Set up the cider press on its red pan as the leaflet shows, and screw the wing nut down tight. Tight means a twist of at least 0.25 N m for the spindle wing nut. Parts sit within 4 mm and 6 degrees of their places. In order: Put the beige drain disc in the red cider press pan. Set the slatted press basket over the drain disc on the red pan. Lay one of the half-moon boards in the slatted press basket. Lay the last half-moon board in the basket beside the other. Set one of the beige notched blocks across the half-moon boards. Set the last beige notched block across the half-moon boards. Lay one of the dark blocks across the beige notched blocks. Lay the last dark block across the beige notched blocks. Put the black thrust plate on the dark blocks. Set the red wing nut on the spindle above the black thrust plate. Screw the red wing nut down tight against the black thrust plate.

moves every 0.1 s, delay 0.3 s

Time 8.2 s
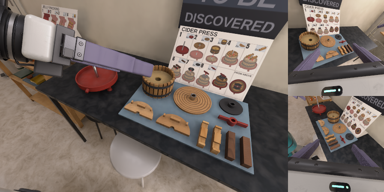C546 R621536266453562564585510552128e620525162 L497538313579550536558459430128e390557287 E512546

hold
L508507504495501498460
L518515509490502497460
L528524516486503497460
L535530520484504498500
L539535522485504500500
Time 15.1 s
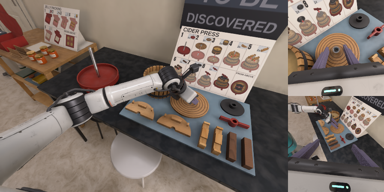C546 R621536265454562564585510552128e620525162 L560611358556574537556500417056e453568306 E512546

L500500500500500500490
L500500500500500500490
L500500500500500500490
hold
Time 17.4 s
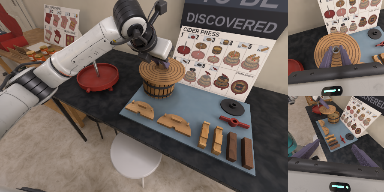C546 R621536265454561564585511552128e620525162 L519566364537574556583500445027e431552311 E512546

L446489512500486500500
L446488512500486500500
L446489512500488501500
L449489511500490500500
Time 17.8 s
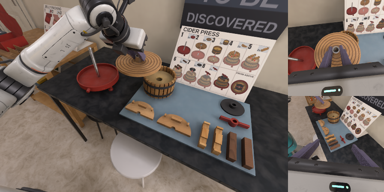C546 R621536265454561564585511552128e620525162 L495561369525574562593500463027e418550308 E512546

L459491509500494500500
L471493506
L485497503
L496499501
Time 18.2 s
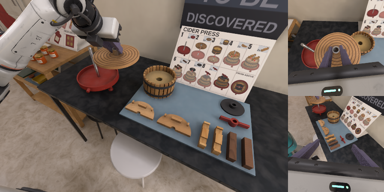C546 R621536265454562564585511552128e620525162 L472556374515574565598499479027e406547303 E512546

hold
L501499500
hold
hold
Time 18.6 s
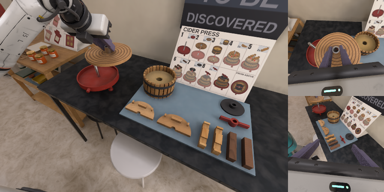C546 R621536265454562564585511552128e620525162 L466555375514575565598500480027e402546300 E512546

L491500507
L482500515
L476500520
L473500522
L472500523
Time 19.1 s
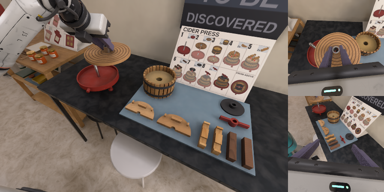C546 R621536265454562564585511552128e620525162 L464555377514575565598500480027e401546300 E512546

L472500523
L472500524
L473500523
L476500520
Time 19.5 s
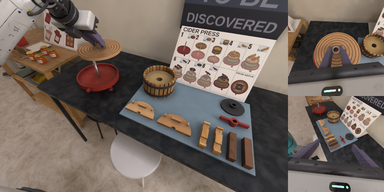C546 R621536265454562564585511552128e620525162 L452556386514575565598499479027e398545298 E512546

L479499517
L485499512
L491501508
L495503504
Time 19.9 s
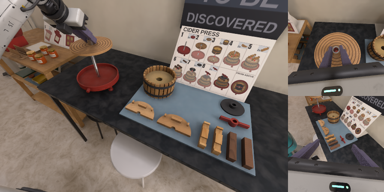C546 R621536265454562564585510552128e620525162 L441556396514575565598499479027e397544297 E512546

L498505502
L499506501
L500506500
L500506499
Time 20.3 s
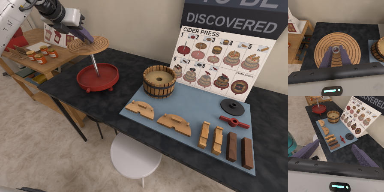C546 R621536265454562564585511552128e620525162 L437557399514575565598500480027e397544297 E512546

L500506499
L500504500
hold
hold
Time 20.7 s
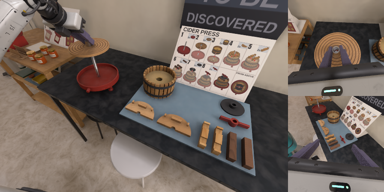C546 R621536265454562564585511552128e620525162 L437560399514574566598500480027e397545297 E512546

L500499499
L500501499
L500513499
L501527499
L501536500
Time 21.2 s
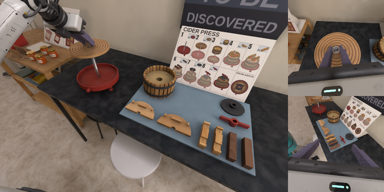C546 R621536265454562564585511552128e620525162 L437561399514574565598500480027e396546296 E512546

L501540499
L500541499
L501542499
L501541499
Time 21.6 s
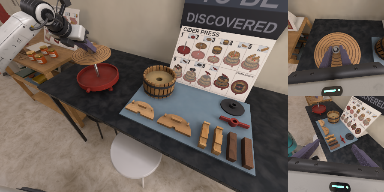C546 R621536265454562564585511552128e620525162 L437571399514574565598500480027e395550294 E512546

L501540499
L501533499
L501524499
L501515499
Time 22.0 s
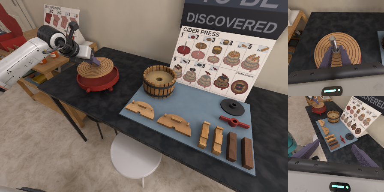C546 R621536265454562564585511552128e620525162 L437590399513574566598500480027e393557290 E512546

L501509499
L501504499
hold
hold
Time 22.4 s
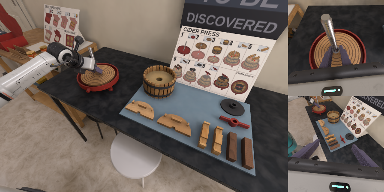C546 R621536265454562564585511552128e620525162 L437601399514574566598500480027e394561288 E512546

L501499499500500500523
hold
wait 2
L500499500
hold
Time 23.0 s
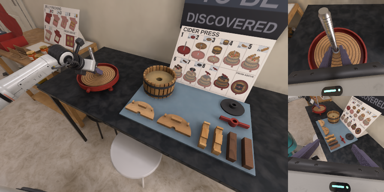C546 R621536265454562564585511552128e620525162 L437603399513574566598500480027e394561288 E512546

hold
L500499500
hold
hold
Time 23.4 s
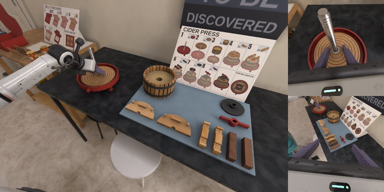C546 R621536265454562564585511552128e620525162 L437603399514574566598500480050e394561288 E512546

hold
R495500511500500500460 L499496497
R490500524500501500460 L498492493
R486500537500504500460 L497487488
R482500546501508499460 L497483484
R481500551501511499460 L497479482
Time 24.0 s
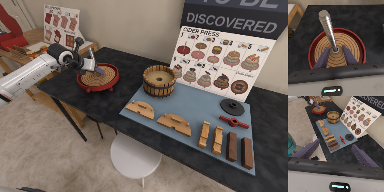C546 R619536269454562564585511551128e621525163 L437601398514574566598500480050e393561288 E512546

R481500553501513499460 L499478480
R482500553501514499474 L505477481
R481500551501514498500 L512478483
R481502547501512499500e523508547 L518483488500502500500
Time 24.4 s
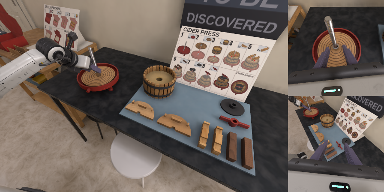C546 R612536289463562569591510540054e627522171 L436593391513574566598500480050e388557284 E512546

R481504543502511499500e524526557 L523488493501504500500
R482505540502511499500 L526492497501505499488
R481506538501512499500e513548579 L527495499501505499500
R480508538501512499500 L528497501502506499500
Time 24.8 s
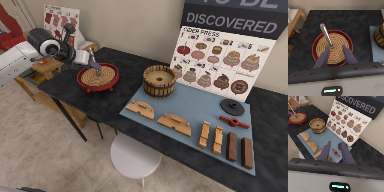C546 R603538310478563574597508523038e636521189 L442585385514574566598500478050e386555283 E512546

R475510539501513499500 L530498503503507499500
R471515540501514499500 L532499504503508499500
R469518539501514498500 L534501506503508499500
R468521536500513498500 L534502507503508499500
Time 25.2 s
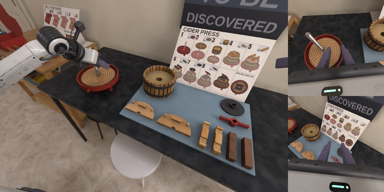C546 R593541326492562578600506506038e640539222 L454583385521572566595500470038e390556287 E512546

R466523533500513498500 L534502506503508498500
R466525531500514498500 L533502506503508498500
R465527528500514499500e464496544 L533502506503508499500
R464529526500513499500e466484538 L534502506502508499500
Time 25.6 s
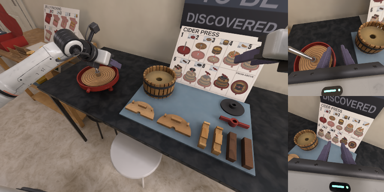C546 R579549343509562578599504486038e629547253 L468583387530569566591500459038e396559292 E512546

R465530525500513498500e462481536 L534502506502508498500
R465531524500513499500e457481534 L533502506503507498500
R464531524499513499500e453479531 L533502506503507498500
R465531523499512499500e449481527 L533502506502507498500
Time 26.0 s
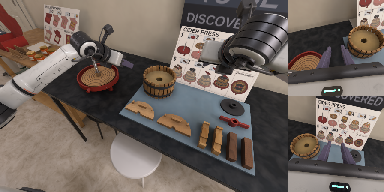C546 R563561355526562574594502465038e612545273 L483584390539566564585500448038e404562297 E512546

R466532523500510499500e449483521 L530502505502505498500
R468533522499507500500e450487516 L526502504501503499500
R475530518499503501500e463497509 L520502504
R484524513500501501500 L513501503
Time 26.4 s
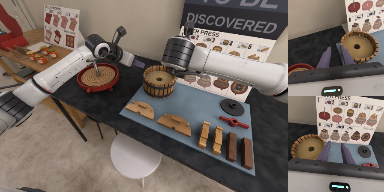C546 R547574365541561567585500448038e591537287 L498585393547562562580500439038e413563301 E512546

R493515506 L507500501
R498506502
hold
hold
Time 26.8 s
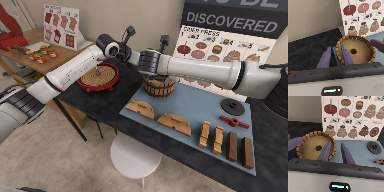C546 R538584371545561565582500443038e573535291 L505585395549562561578500438038e420564304 E512546

hold
hold
R504508504 L503509503
R507517508 L507518507501500500500
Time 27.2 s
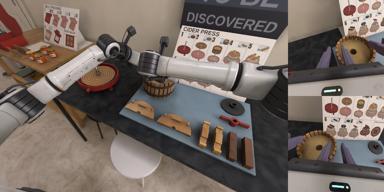C546 R537585372545561565582500443038e572535291 L506585395549562562579500438038e420564304 E512546

R508523509 L508523508
R506522508 L506522507
R504517506 L505518505
R502511504500499500462 L503512504500500500462
